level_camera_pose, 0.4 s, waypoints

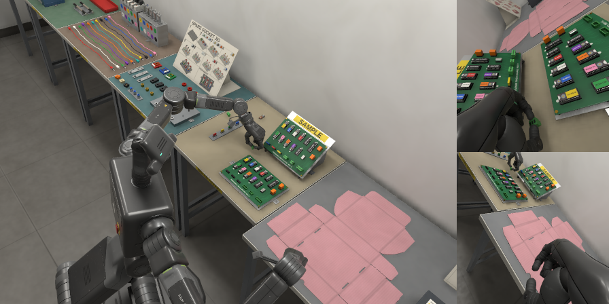R 249 1194 650, 0 100 0, 40 0 91, 5, tips 18 32 107, 18 61 108, 7 44 75, -10 40 66, -21 39 59. L 188 1314 1360, 0 100 0, -84 0 54, 2, tips 18 -34 106, 19 -58 108, 6 -45 65, -10 -41 58, -21 -40 53. Base. Camera 1346, 3 70 71, 100 -5 0
R562799412500600500540500591005t500500500i500500500m500500500r500500500l500500500 L547829590500600500416500554002t500500500i500500500m500500500r500500500l500500500 B500500500

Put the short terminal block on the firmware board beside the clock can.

R562798412500600500541500591006m500499500l501500500 L544824570500600500402500522000t500496499i500506497m500500498r500499499
